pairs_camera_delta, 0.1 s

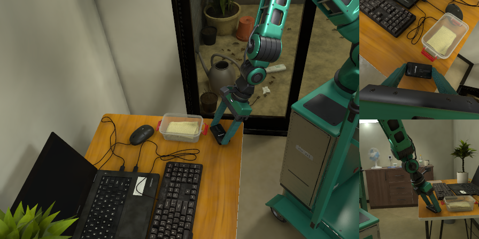R 150 48 1251, -33 75 57, -34 -66 67, 85. Camera 977, -11 -68 -73

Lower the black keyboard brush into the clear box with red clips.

position x=+1 y=-2 z=-3 grip=-14
